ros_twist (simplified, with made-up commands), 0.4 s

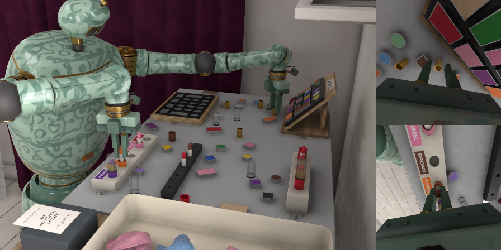R 465 -139 67, 0 0 -100, 93 37 0, 12. L 644 538 29, -1 2 -100, 78 -63 -2, 33. Base. Camera 1199 -888 590, -52 76 -39, 83 56 0

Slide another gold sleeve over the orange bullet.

right_twist: {linear: {x: 0.000, y: 0.002, z: -0.009}, angular: {x: 0.00, y: 0.00, z: 0.00}}
right_gripper: {position: 0.009}
left_twist: {linear: {x: 0.000, y: 0.000, z: 0.000}, angular: {x: 0.00, y: 0.00, z: 0.00}}
left_gripper: {position: 0.011}
cmd_vel: {linear: {x: 0.000, y: 0.000}, angular: {z: 0.000}}
